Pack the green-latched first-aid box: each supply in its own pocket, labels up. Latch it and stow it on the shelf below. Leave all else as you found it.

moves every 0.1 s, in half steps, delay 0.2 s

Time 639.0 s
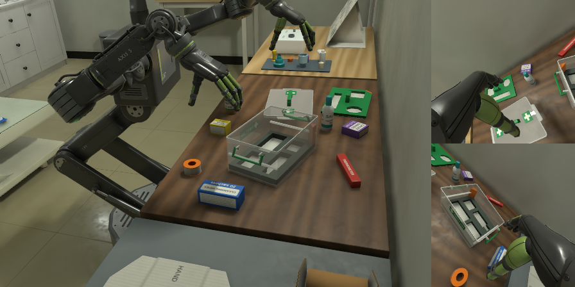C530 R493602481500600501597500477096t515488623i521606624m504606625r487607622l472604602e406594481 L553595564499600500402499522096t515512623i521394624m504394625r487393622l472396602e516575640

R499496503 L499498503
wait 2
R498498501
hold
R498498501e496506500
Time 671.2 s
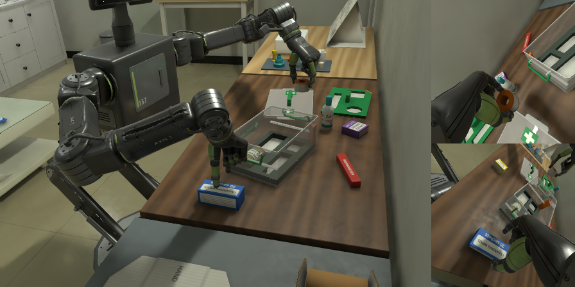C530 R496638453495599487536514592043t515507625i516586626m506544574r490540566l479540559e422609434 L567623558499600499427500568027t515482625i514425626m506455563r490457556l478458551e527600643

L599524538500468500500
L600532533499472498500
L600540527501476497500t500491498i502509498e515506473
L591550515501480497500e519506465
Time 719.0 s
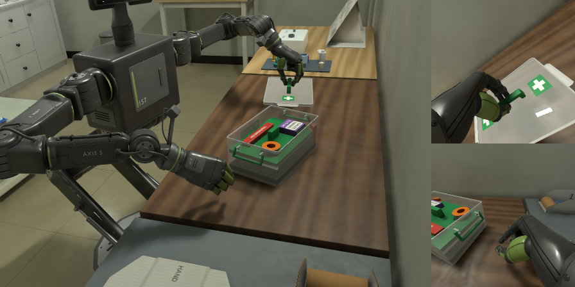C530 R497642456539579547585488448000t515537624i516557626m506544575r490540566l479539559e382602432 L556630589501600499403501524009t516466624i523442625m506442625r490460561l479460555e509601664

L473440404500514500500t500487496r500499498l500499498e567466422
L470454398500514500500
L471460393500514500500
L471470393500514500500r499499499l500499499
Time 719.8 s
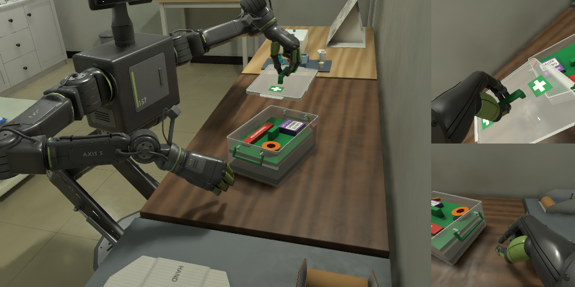C530 R497642455539579547585489448000t515537624i516557626m506544575r490540566l479539559e382602432 L545609545500600500411499545009t515466624i523442625m506442625r490458557l478458551e534588623

L468496390498514501500e509484403
L468504392500514500500e502488403
L469508394499514498500
L473518405497510499500
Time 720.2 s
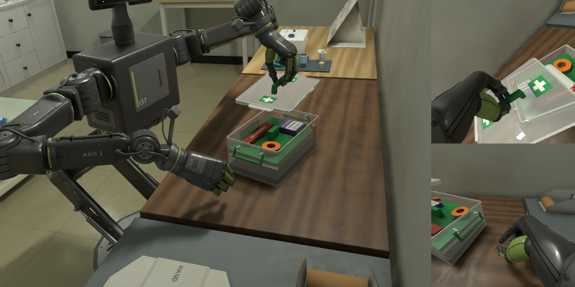C530 R497643455539579547585489448000t515537624i516557626m506544575r490540566l479539559e382602432 L539608523499600500415499553009t515466624i523442625m506442625r490458556l478458551e536584606

L478528425
L486534458498502501500
L494534485
L500520500
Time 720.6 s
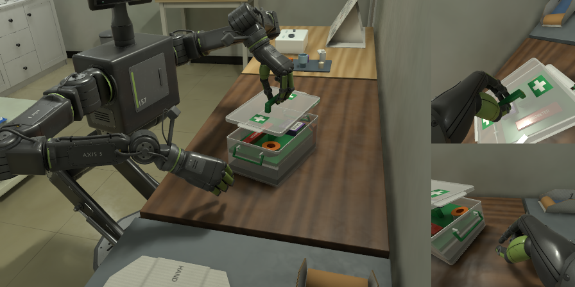C530 R497643455539579548585489448000t515537624i516557626m506544575r490540566l479539559e382602432 L533613502500600500419500559009t515466624i523442625m506442625r490458556l478458551e534584587

L500504504
hold
hold
hold
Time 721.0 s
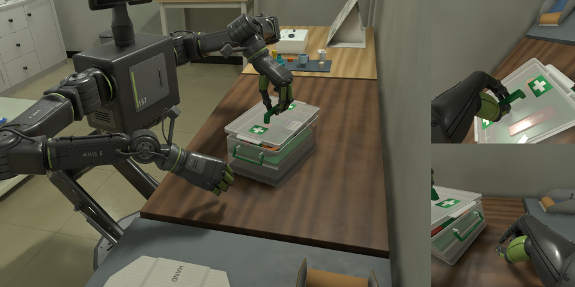C530 R497642455539579547585489448000t515537624i516557626m506544575r490540566l479539559e382602432 L532618499500600500420500559009t515466624i523442625m506442625r490458556l478458551e535587586

hold
L500498504
L500498506
hold
hold
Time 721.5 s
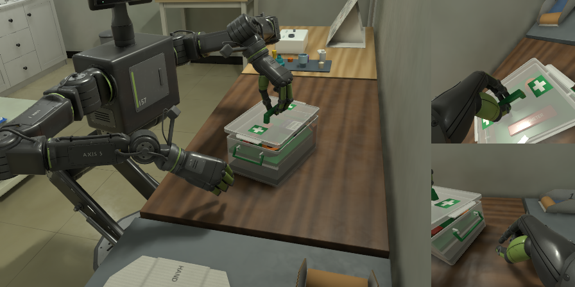C530 R497643455539579548585489448000t515537624i516557626m506544575r490540566l479539559e382602432 L532618500500600500420500559009t515466624i523442625m506442625r490458556l478458551e535587586

hold
L499504503496502495500t500488496i499506498m499508496r500499500
L499512503495504491500
L499516503
L501516502497500499500
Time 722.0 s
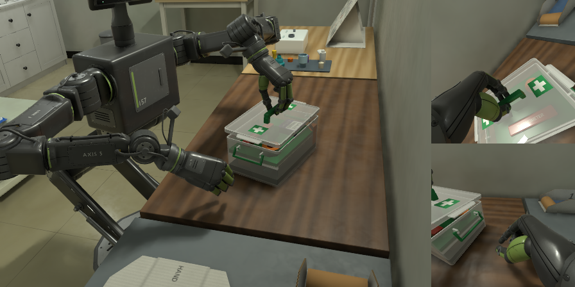C530 R497643455539579548585489448000t515537624i516557626m506544575r490540566l479539559e382602432 L532619500502600498420503560009t515466624i523442625m506442625r490457556l478458551e535588587

L501514502
L499510503
L499504503
hold
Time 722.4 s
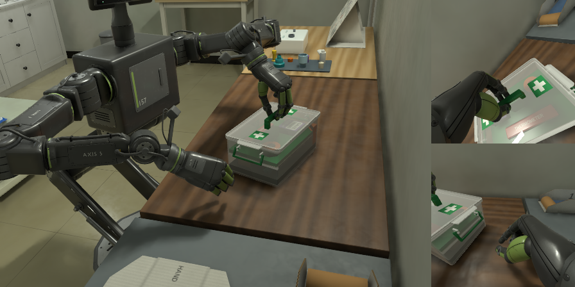C530 R497643455539579548585489448000t515537624i516557626m506544575r490540566l479539559e382602432 L532622500503600497421505561009t515467624i523442625m505443625r490457556l478458551e536590588

hold
R506492517504502499500 Lt500494498i500503499m500504498
R513488529509504495500 Lt501500500i500501500m500501500
R511490530520512486500 L500496504t500502500i500498500m500498500
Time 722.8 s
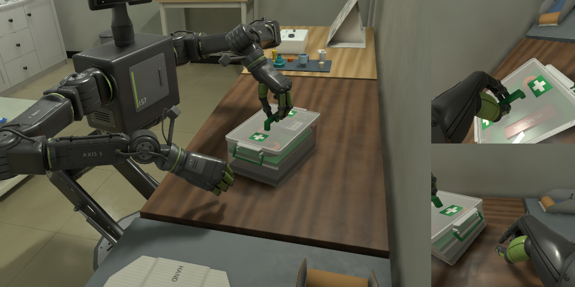C530 R497642455540578548585489448000t515537624i516557626m506544575r490540566l479539559e383602432 L532623500503600497421505561009t515467624i523442625m505443625r490457556l478458551e536590588

R507494523535520479500 L500494504t500504500i500495500m500495500
R504500518540520476500 L499482503t500506500i500491500m500491500r500501502l500501501
R504500518538518475500 L499470503r500502504l500500503
R507500519537518478500 L501464504t500502500r500501503l500501504e497478503
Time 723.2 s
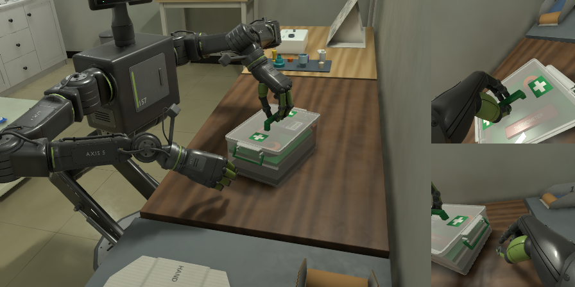C530 R500641461554563556577490437000t515537624i516557626m506544575r490540566l479539559e381607433 L532622500503600497421505561016t515470624i524439625m505439625r490457556l478458551e536589588

R507502519535518479500 L513456523491500505500i500499500m501499500r500501506e502482533
R507504519535518479500e498562511 L527450543481502513500t500496500i500503500m501502500r500501507l501502506
R512510521526514484500e506560511 L544462567469502526500t500495500i500505500m501505500
R521516522512508491500e519556510 L559484589456502538500i500505500m500505500
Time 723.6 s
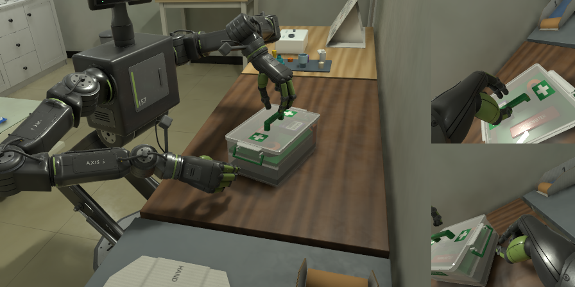C530 R502640465568539562568495427000t515537624i516557626m506544575r490540566l479539559e380615434 L533615501502600494420505560026t515474624i524433625m506433625r490459560l478459555e536586591

R519514516e515540507 L568506601450502542500t500496500i500506500m500505500
R507504508502502499500e508516504 L567522599448502543500t500497500i500505500m500505500
L560540593448502543500t500497500i500504500m500504500
L557554590448500543500t500496500
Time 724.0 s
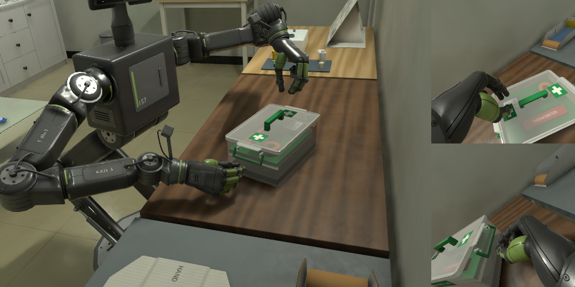C530 R506643469575526561563500422000t515537624i516557626m506544575r490540566l479539559e383627436 L546611520473588461420503560014t515468624i524439626m506439625r490460566l479461560e534603628

L547568574449500540500t500498499i500502499m500502499r500500499
L536582555451500540500t500500501i500501500m500501500
L522594530456500536500t500498499i500502499m500502499
L501598502462500529500t501493498i499504499m500504499r500500498l500500498
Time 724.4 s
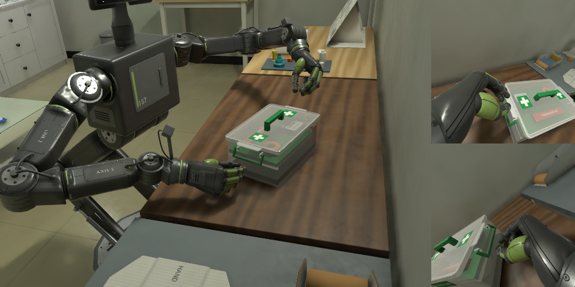C530 R506643469575526561563500422000t515537624i516557626m506544575r490540566l479539559e382626436 L557623537450554432420501560007t515465624i524443625m506443625r490460566l479461560e522616648

L485586482474500521500t500499500i500499500m500499500r500500501l500501500
L478558474m500498501r500500501l500500501e493540488
L481528477l500500501e501514491
L489508489e502504495
